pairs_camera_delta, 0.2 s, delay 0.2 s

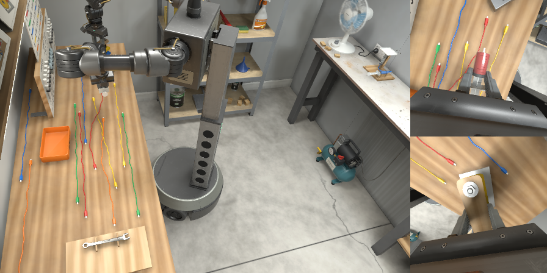R -616 -527 1791, -12 68 72, -91 -36 19, 39. L -534 -258 1608, -24 39 89, 92 -21 34, 27. Base. Camera 2050, 12 -68 -73

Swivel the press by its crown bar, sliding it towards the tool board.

R: position x=+4 y=+0 z=+0 rotation rx=+0.2 ry=+0.0 rz=+0.4 grip=+15 | L: position x=+3 y=+0 z=-2 rotation rx=+0.1 ry=-0.1 rz=+0.1 grip=-9 | base forward=+0 left=+0 turn_left=+0.0
